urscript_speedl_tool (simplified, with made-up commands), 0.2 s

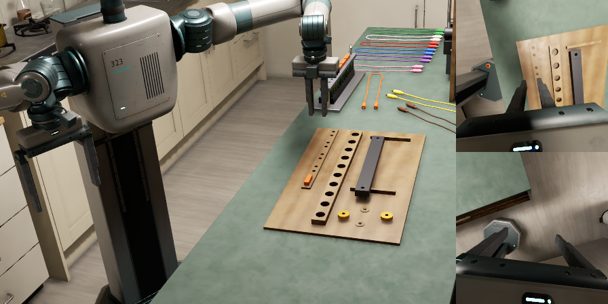R -429 692 1203, 0 100 0, -79 0 -62, 128. L 176 831 1779, 0 100 1, 93 0 -38, 29. Base. Camera 960, -5 47 88, 99 11 0

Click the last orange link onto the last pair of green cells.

right: speedl(in_tool([0.000, 0.000, 0.000, 0.00, 0.00, 0.00]), a=5)
right: rq_move(0)
left: speedl(in_tool([-0.241, 0.032, 0.024, 0.00, -0.03, -0.04]), a=5)
left: rq_move(198)
set_base([0.000, 0.000, 0.00])
